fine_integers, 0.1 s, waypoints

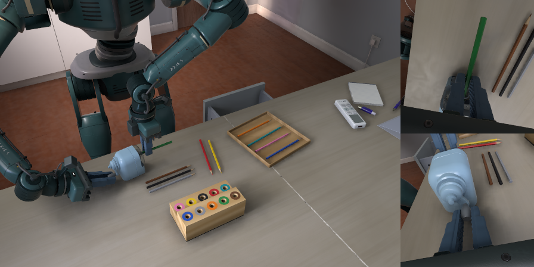R 413 -139 28, -15 90 -42, 99 16 -2, 13. L 381 -14 64, 1 -3 -100, 99 16 1, 9. Base. Camera 1124 -171 762, -70 31 -65, 40 92 0
41321,-13881,2832,-13804,-16030,-8662,1315,38067,-1420,6448,20152,23752,-183,906,0,0,0

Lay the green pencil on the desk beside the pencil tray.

41376,-13790,2823,-13691,-16123,-8654,1190,38066,-1424,6380,20167,23776,-181,6,-21,-1,-2
